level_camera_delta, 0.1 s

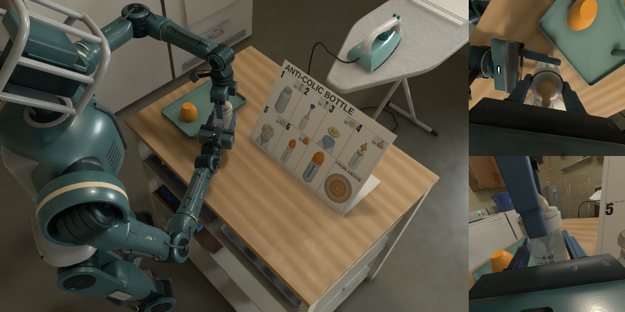R -39 1090 1002, 24 -1 97, 97 1 -24, 60. L -42 1043 992, 0 100 0, 25 0 97, 59. Base. Camera 1185, 0 80 61, 100 0 0

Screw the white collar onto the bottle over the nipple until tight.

R500500501499500500490 L500499500501518501511 B500500500
